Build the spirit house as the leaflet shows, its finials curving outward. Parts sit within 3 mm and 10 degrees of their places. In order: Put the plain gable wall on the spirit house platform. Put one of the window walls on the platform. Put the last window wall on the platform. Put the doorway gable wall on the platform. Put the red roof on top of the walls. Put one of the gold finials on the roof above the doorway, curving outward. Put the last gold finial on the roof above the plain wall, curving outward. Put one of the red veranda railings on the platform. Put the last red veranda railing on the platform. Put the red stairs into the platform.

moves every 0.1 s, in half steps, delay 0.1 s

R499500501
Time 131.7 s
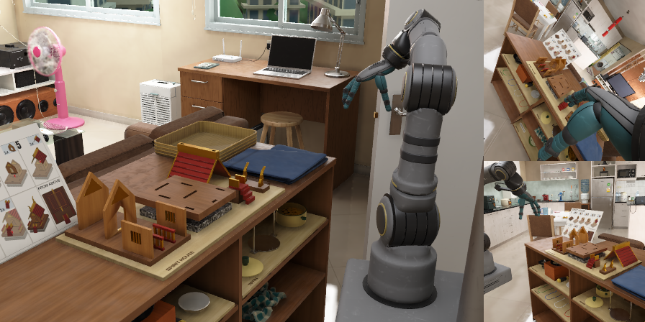C521 R579593578500600500404500527081t513490603i518589604m503590605e587564500

B503498498
B510492492
B520484484
B531475477
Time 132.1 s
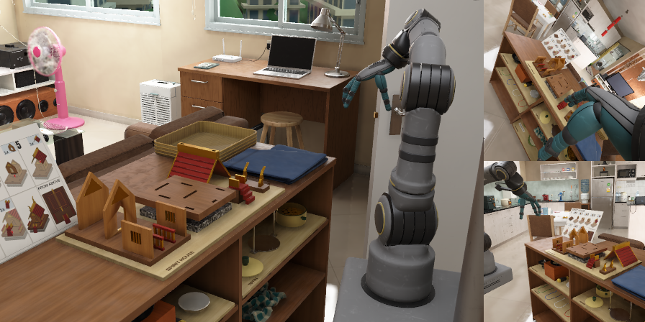C521 R578593580500600500404500528081t513490603i518589604m503590605e586564501

B540468470
B546462465
B550458461
B553456459
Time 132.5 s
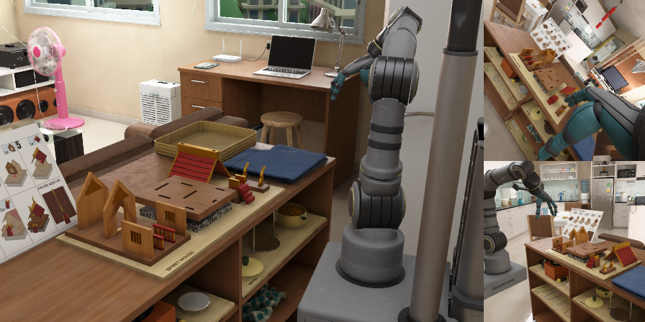C521 R573593599500600500407500536081t513490603i518589604m503590605e576564518

B553456458
B551458460
B547462463
B541467468
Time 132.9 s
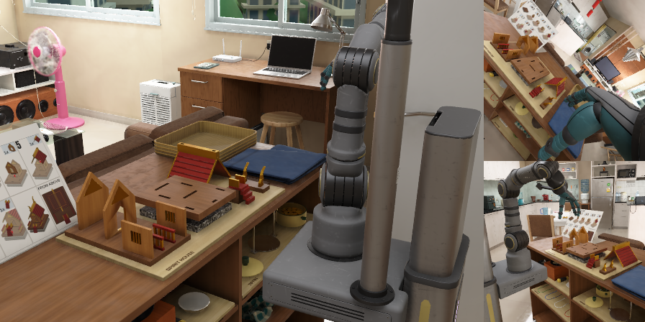C521 R570593624500600500412500547081t513490603i518589604m503590605e563564543

B532474475
B523482483
B512490491
hold
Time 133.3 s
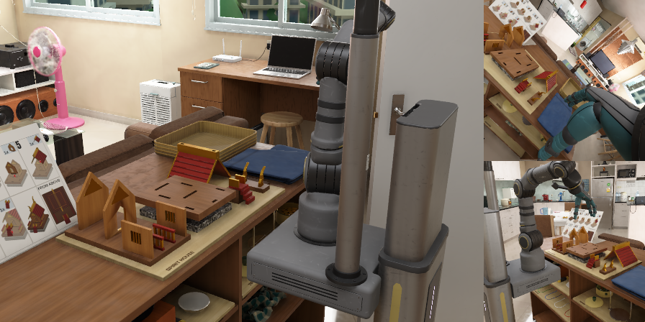C521 R570593639500600500415500552081t513490603i518589604m503590605e557564560

hold
hold
hold
hold
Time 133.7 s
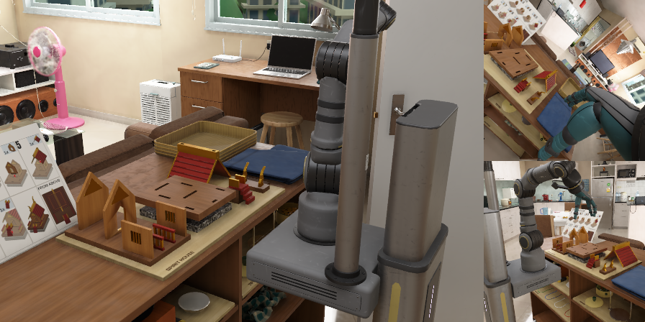C521 R570593639500600500415500552081t513490603i518589604m503590605e556564562

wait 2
E510501
E534503
E562506
E579508
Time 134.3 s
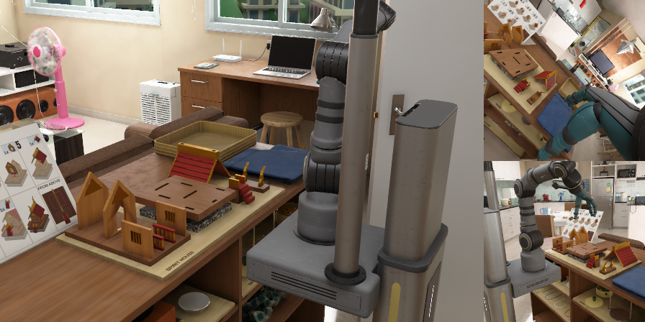C521 R570593639500600500415500552081t513490603i518589604m503590605e556564562

E574507
hold
hold
hold
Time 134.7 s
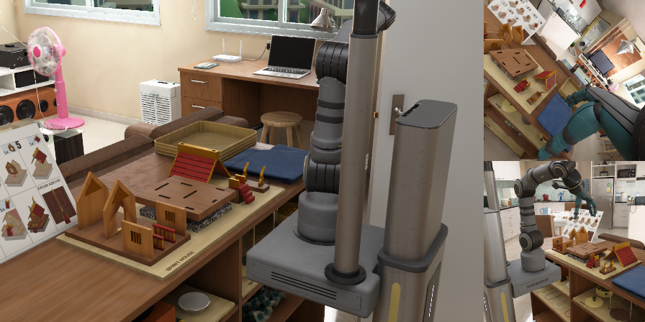C521 R570593639500600500415500552081t513490603i518589604m503590605e556564562

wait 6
Ri501500500m501500500
Ri502500500
Rm502500500
hold
hold
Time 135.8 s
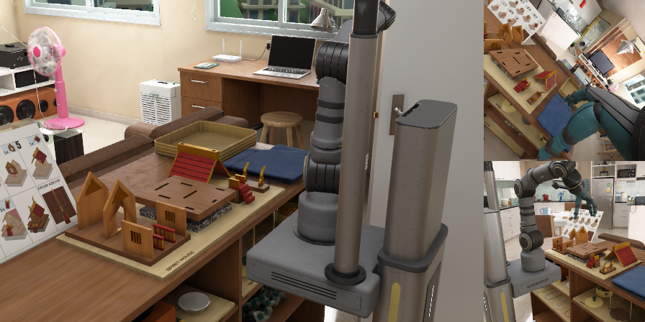C521 R570593639500600500415500552081t513490603i520589604m505590605e556564562

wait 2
R472506494t500503501i500494501m500496500
R443514485t500509501i500488501m500491500
R411522477t500511501i500486501m500488500
R393526471t500512500i500488500m500488500
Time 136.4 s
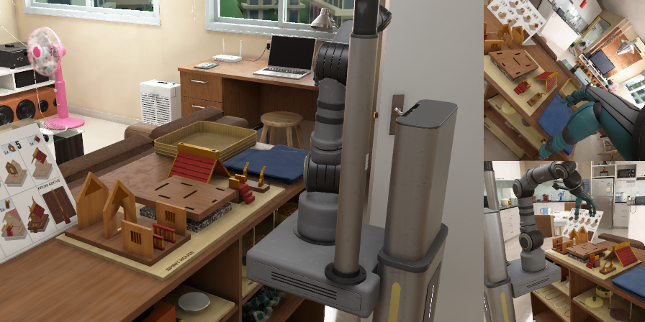C521 R565594638500600500415500552074t513495605i520580606m505584605e556564559

R384528469t500511500i500489500m500488500
R380530467t500511500i500490500m500488500
R380530467t500506500i500496500m500490500
R380532467t500505500i500496500m500495500
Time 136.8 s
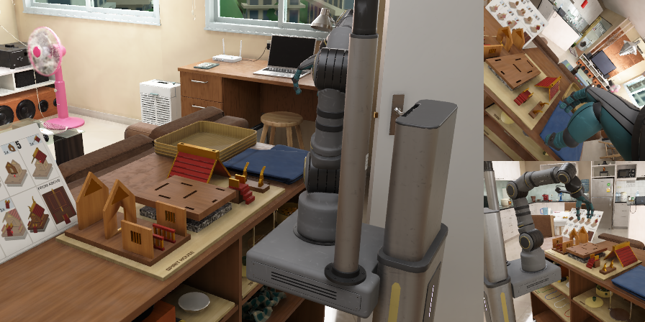C521 R548599633500600500415500552047t513508605i520567606m505569605e553565548

R380530467t500504500m500497500e486518449
R380530467t500504500e486516455
R380530467t500503500i500498500m500497500
R380530467t501511499i500494499m500494499
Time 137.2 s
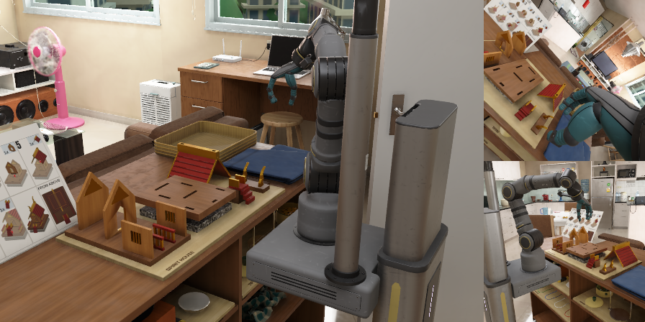C521 R529603627500600500415500553040t513513605i520564606m505565605e551568540

R381532469t500501500i501500500m500501500
R381530469i500502500m500502500
R381530469
R381530466e490506490
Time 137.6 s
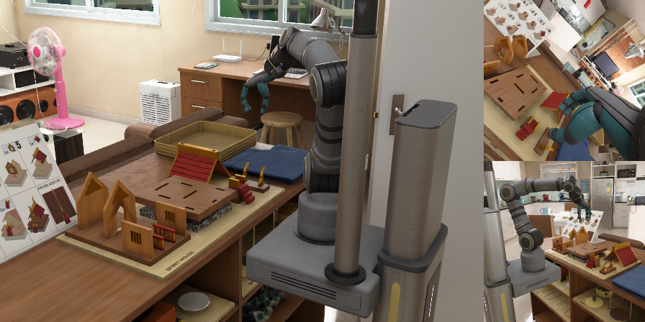C521 R511608622500600500415500553036t513515605i520564605m505564605e550570535

R381530466
R380530467
R381530469
R381530469
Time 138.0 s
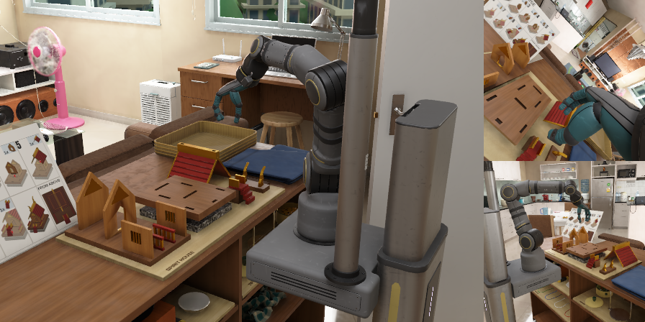C521 R493613617501600500415500553038t513514605i520565605m505565605e549570535

R380532467
R380532467e474492529
R380530467
R381530469
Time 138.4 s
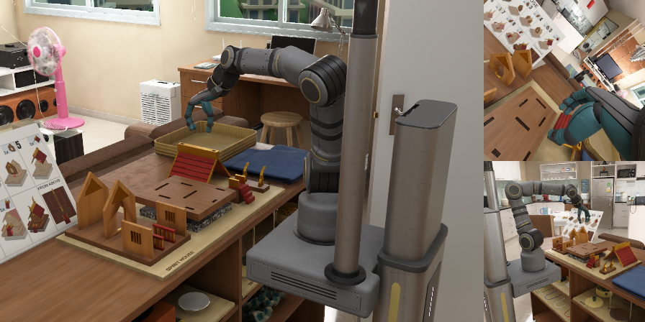C521 R474618612501600500415500553038t513514605i520565605m505565605e546569538

R381530469
R381528469e447500539
R379526470
R379526470501502502500
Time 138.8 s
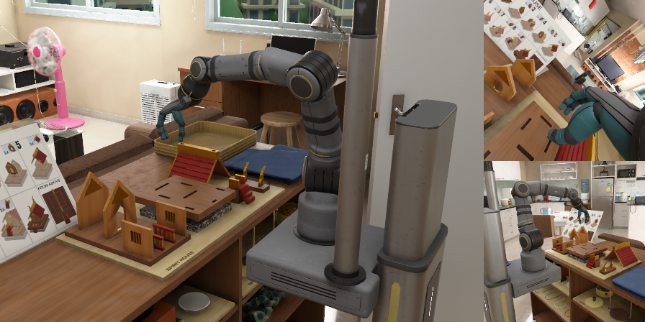C521 R456623606501600500415500552038t513514605i520565605m505565605e540568545

R379528470
R379532470
R379532470498500501500
R381534471
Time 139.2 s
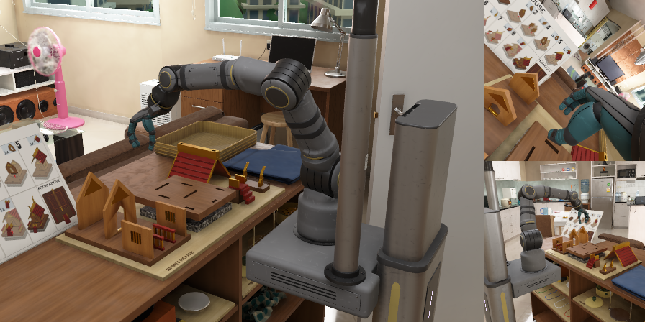C521 R437627601501600501415500553038t513514605i520565605m505565605e527572545

R382532470
R383532472
R392530472
R403528476
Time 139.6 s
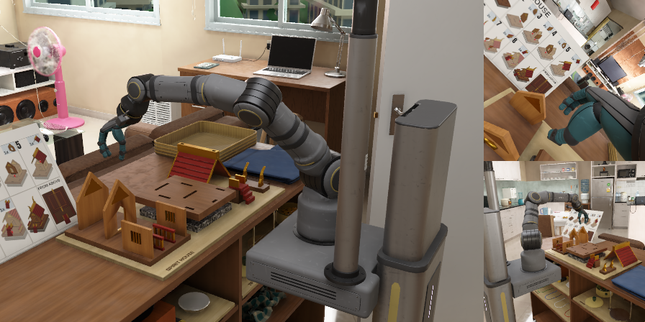C521 R419632596501600500415500553038t513514605i520565605m505565605e512582545

R426522483
R449514488
R472508494
hold
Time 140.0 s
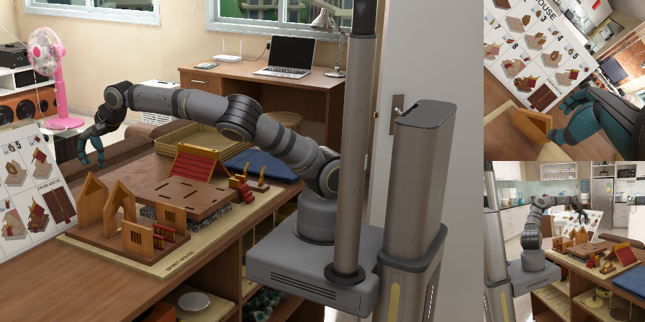C521 R407635593501600500415500553038t513514605i520565605m505565605e502592548

hold
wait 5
R503496503
hold
hold
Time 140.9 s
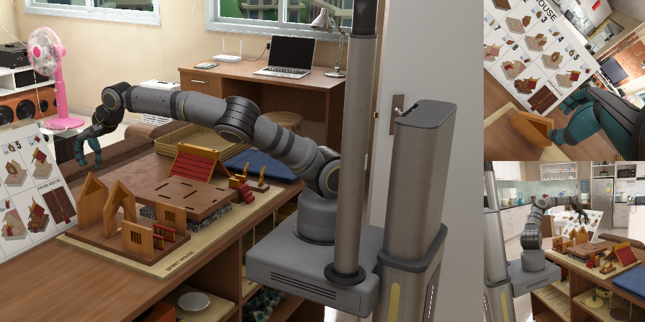C521 R406635592500600500415500553038t513514605i520565605m505565605e501593549

hold
hold
R500518503t500505500i500495500m500495500
R498536504
R497558505500502500500t500505500i500495500m500495500
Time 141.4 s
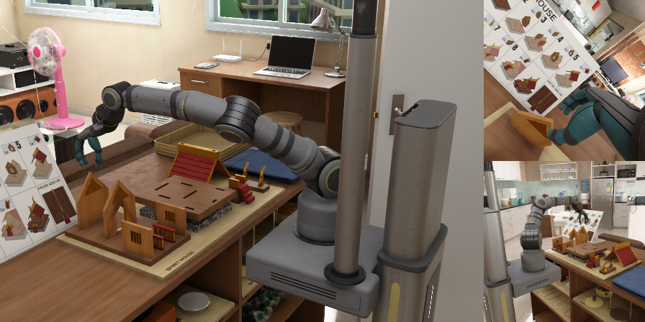C521 R406635592500600500415500553037t513515605i520564605m505564605e501593549

R497566505t500505500i500495500m500495500
R497564505t500504500i500495500m500495500
R498556504t500504500i500495500m500495500
R498538504t500505500i500494500m500495500
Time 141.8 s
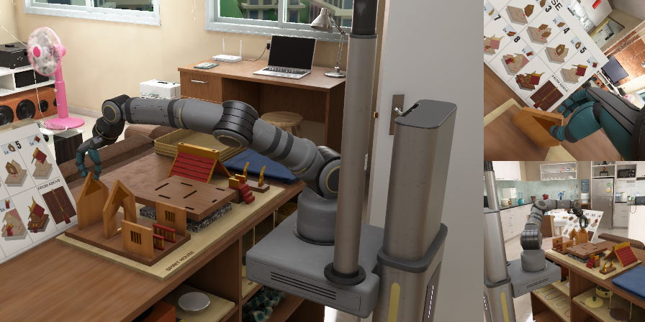C521 R405645593500600500416500554024t513521605i520557605m505557605e500596548

Ri500495500m500495500
Rt500504500i500494500m500495500
Rt500505500i500494500m500495500
Rt500505500i500494500m500495500
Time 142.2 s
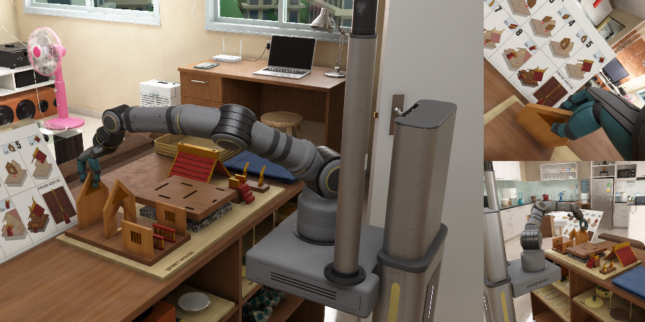C521 R405650593500600500416500554013t513525605i520551606m505551605e499597548

Rt500505500i500494500m500495500
Rt500505500i500494500m500495500
Rt500502499i500497499m500498499
Rt500506498i499496498
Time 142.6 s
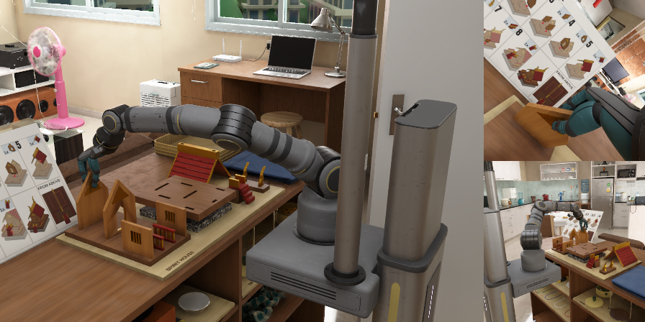C521 R405650593500600500416500554005t513528605i520546607m505547606e499597548

Rt501511496i499495498m500497498
Rt501515495i499496498m500496498
Ri499496498
Rt501513496i499496498
Ri499496498
hold
hold
Ri499498499
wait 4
Rt500513496
hold
hold
hold
R501472502
R501442502
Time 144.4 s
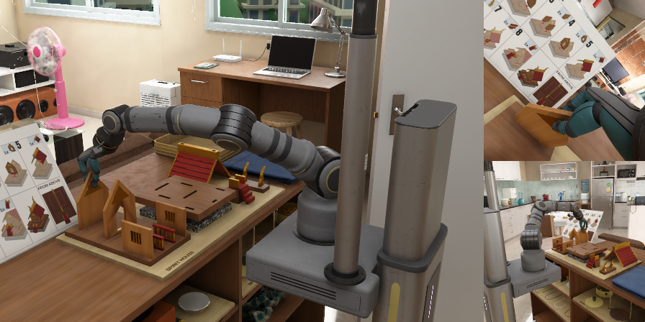C521 R405650593500600500416500554004t512528605i520544606m506545605e499597547

R504402505
R512378511
R537380529
R566398552
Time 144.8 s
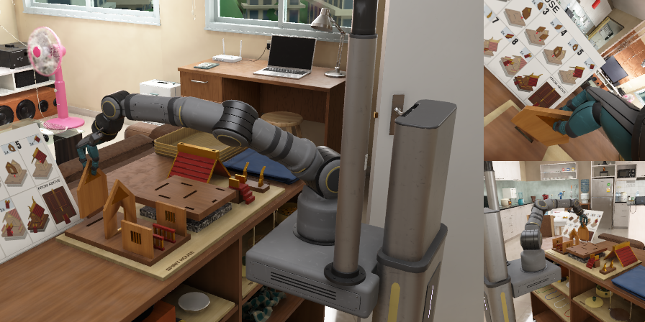C521 R405638593500600500416500554004t512529605i520544606m506546605e500595549

R593430571
R610454583498500501500
R618474590
R622480591501500502500e575430519
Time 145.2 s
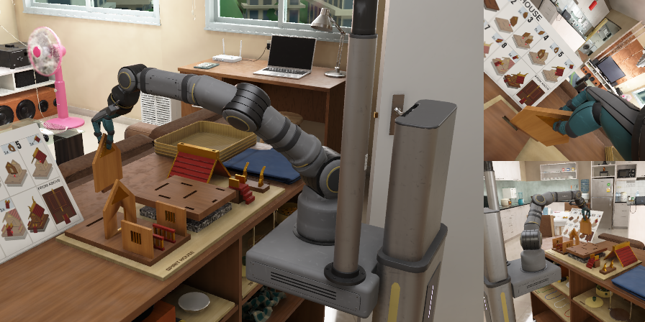C521 R417625602500600500416499554004t512529605i520544606m506546605e507585550

R620484593
R618490590
R602512579
R582536568500500500500
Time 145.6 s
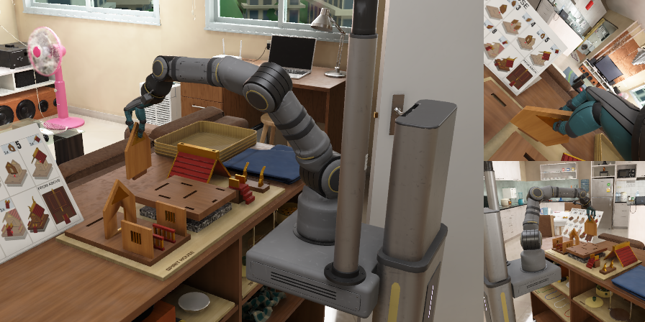C521 R435622616498600501416498554003t511529605i520544606m506546605e519575553

R552556548
R531560531
R515546519
hold
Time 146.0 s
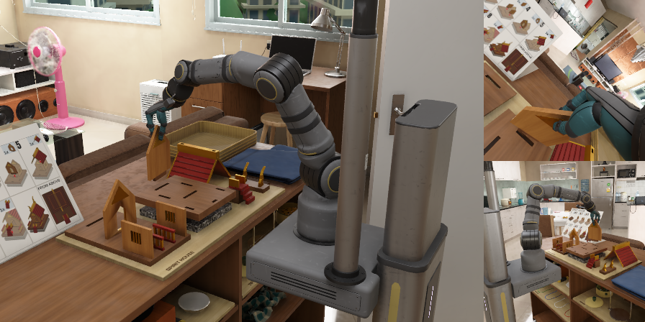C521 R446629625498600501416498554003t511529605i520544606m506546605e524572557

hold
hold
hold
hold
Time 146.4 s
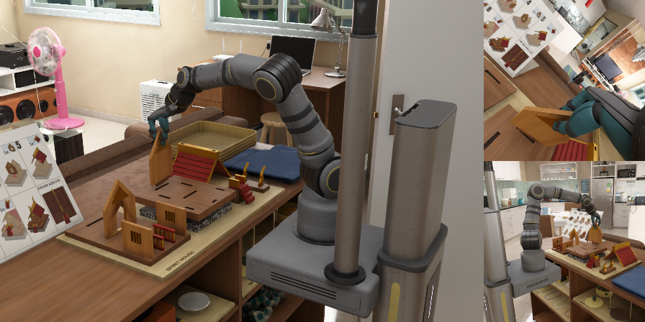C521 R446632626498600501416498554003t511529605i520544606m506546605e523572558

hold
R498500501
hold
hold
hold
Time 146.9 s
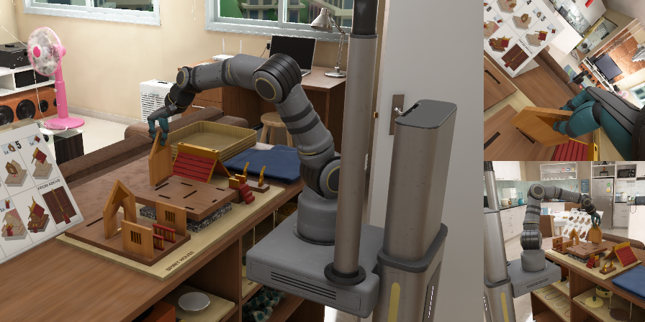C521 R446632626498600501416498554003t511529605i520544606m506546605e523572558

hold
R501504502500506500500
R501508502501514502500
R500512503500520503500
R498512501500522503500
hold
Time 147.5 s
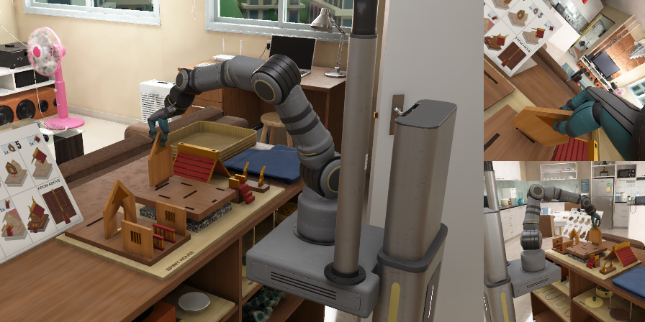C521 R446633626498600501419498558004t511529605i520544606m506546605e522572556

R501506502
R501502502500504500500
hold
hold
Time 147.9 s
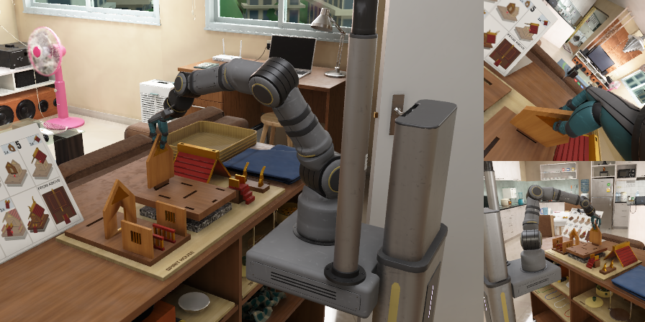C521 R446634626497600501423497564004t511529605i520544606m506546605e521573554

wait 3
R501502502
R501504502
R501508502
R501512502
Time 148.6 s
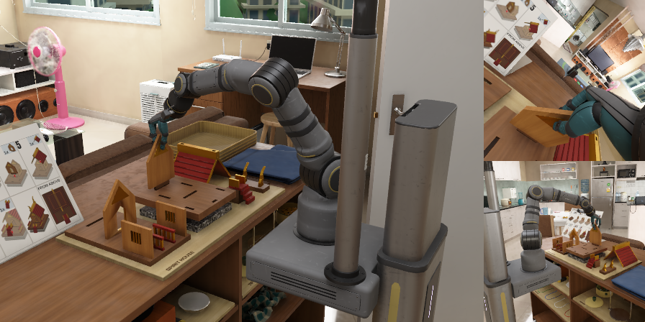C521 R446635626497600501423497564004t512529605i520544606m506546605e521573554

R501514502
R500514503
R500514503
hold
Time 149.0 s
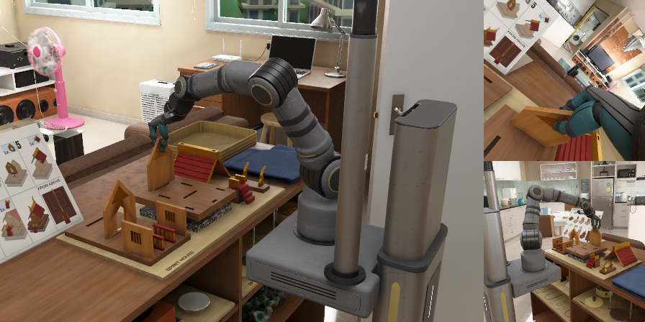C521 R446637626497600501423497564004t512529605i520544606m506546605e521574554

R501506502
hold
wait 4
R500502500t501506498i500499499m500498499
Rt499500500i500501500m500499500
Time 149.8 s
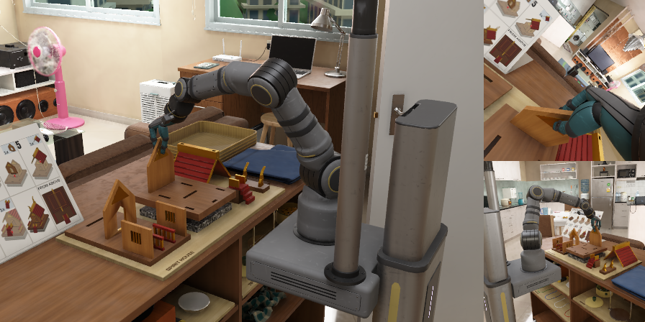C521 R446638626497600501423497564004t512529605i520544606m506546605e520574555

Rt500499500m500501500
R500500503t500499500i500502501m500502500
Rt501499500i500505501m500503500
R500496503t501498500i501507502m500504500
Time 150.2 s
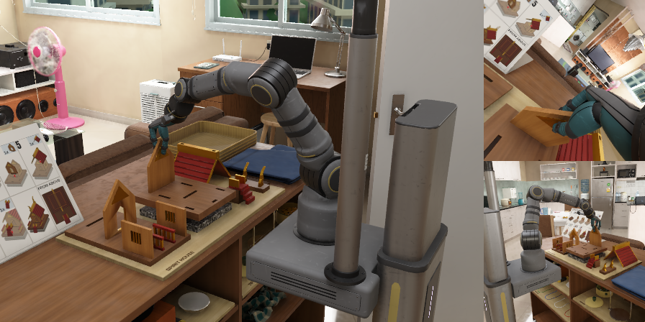C521 R446638626497600501423497564007t511526605i520545606m506547605e520574555

Rt501493499i499512499m500508500
R501490502t501488499i499514499m500513500
R501468502t501487499i500515498m500514500
R502444499500496500500t500492500m499510500
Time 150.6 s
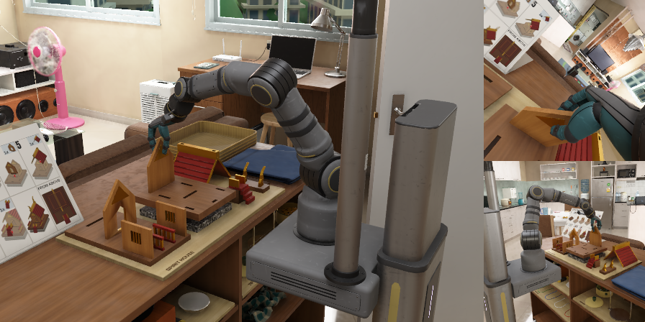C521 R446638626497600501423497564026t512519604i519557606m506557605e520574555

R503432487503488500500t500497500
R508434475506476501500i500502500
R512458461508464501500
R516486453510456502500
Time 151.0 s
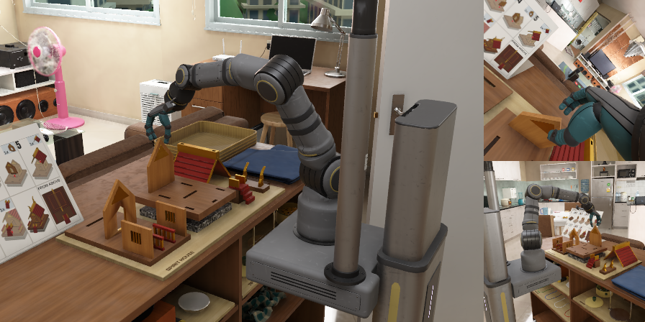C521 R447628624497600503419496558039t512514604i520565605m505565605e524572554

R518508446511452501500i500499500
R518518444511450501500
R518522444511450501500
R518524444510450500500
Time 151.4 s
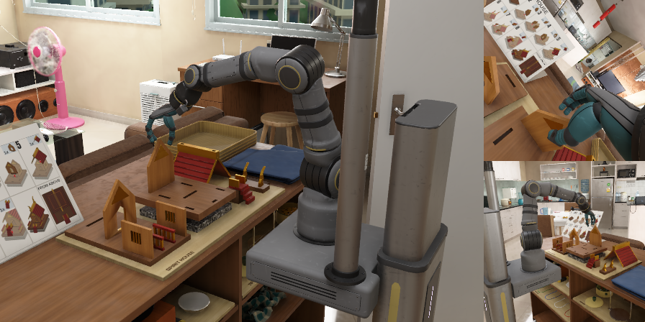C521 R449628616495600508407492536038t512514604i520565605m505565605e535567557

R517526445510450500500
R518526444510450500500
R518524444511450501500
R518522444513450503500
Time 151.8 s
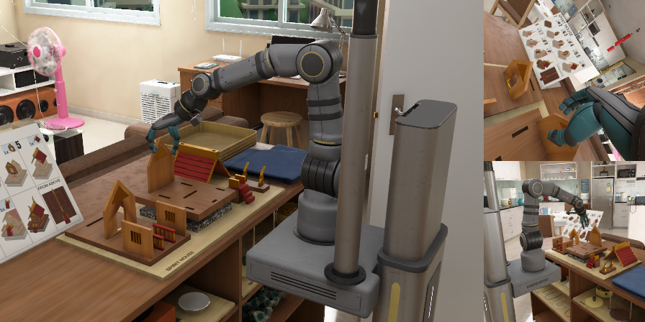C521 R452632607492599512401491509038t512514604i520564605m505565605e547564567

R518520444513450503500
R518520444511450501500
R518522444511450501500
R517522445511450501500
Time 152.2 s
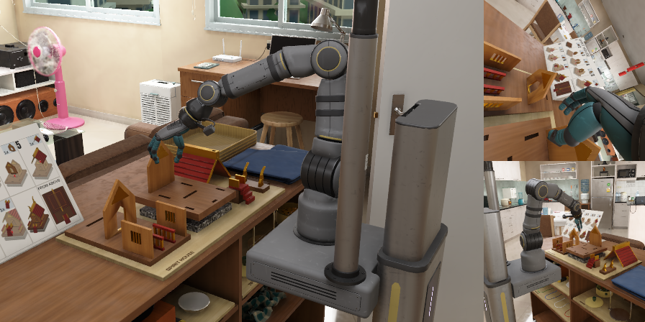C521 R455636599487598516402490482038t512514604i520564605m505565605e556566578

R517524445511450501500
R516526448513450500500
R515528449512450498500
R515532452510448500500
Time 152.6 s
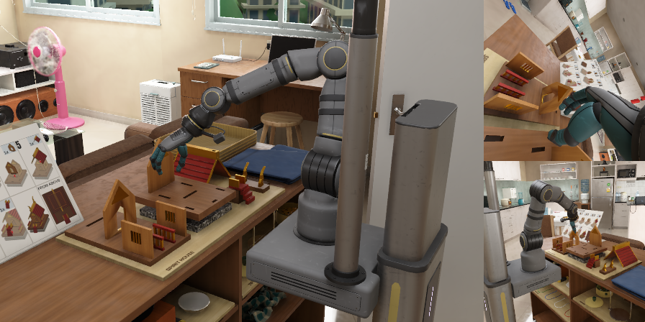C521 R457639590482597519411492456038t512514604i520564605m505565605e560568586

R510536456511448501500
R508540460511450501500
R506544464511450501500
R503546466511452501500
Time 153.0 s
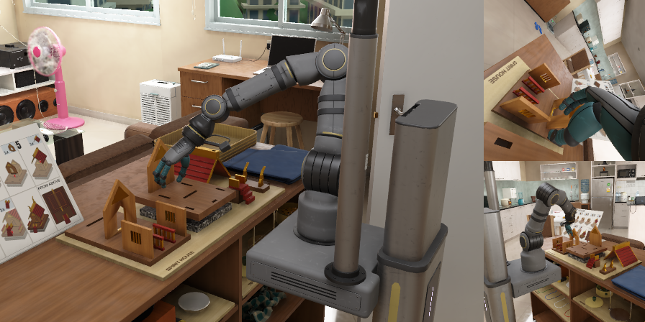C521 R459645583477595519426495433038t512514604i520564605m505565605e560572594

R501546473510454500500
R499542477508462501500
R499530486506474501500
hold
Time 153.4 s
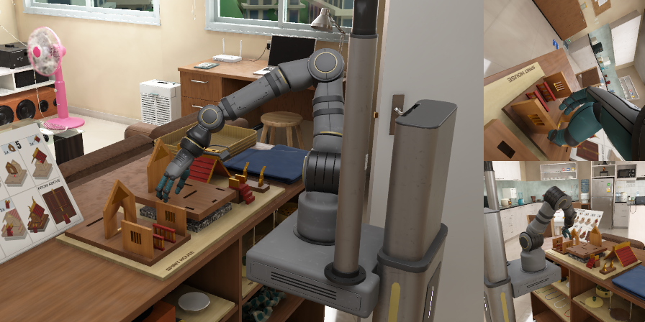C521 R459652579472594518444499417038t512514604i520564605m505565605e556576601

hold
hold
hold
R500512500t500503500i500497500m500497500
R498524501t500505500i500495500m500495500
